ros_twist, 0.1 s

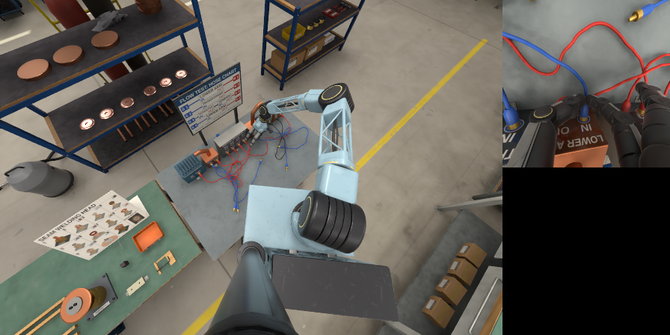R 725 227 63, -14 18 -97, -72 65 22, 0, tips 0 -13 176, 30 94 176, 0 7 178, -30 94 176. Base. Head 5 68. Camera -2 209 1182, 38 4 -92, 10 -100 0

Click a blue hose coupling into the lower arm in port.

twist: {linear: {x: 0.000, y: -0.002, z: 0.006}, angular: {x: 0.00, y: 0.00, z: 0.00}}
gripper: {position: 0.000}
thumb: {thumb_x: 0.000, thumb_y: -0.061, thumb_z: 0.024}
index: {index_x: 0.000, index_y: 0.074, index_z: -0.033}
middle: {middle_x: 0.000, middle_y: 0.086, middle_z: 0.048}
ring: {ring_x: 0.000, ring_y: 0.068, ring_z: -0.035}
cmd_vel: {linear: {x: 0.000, y: 0.000}, angular: {z: 0.00}}
head: {pan: 0.00, tilt: 0.00}
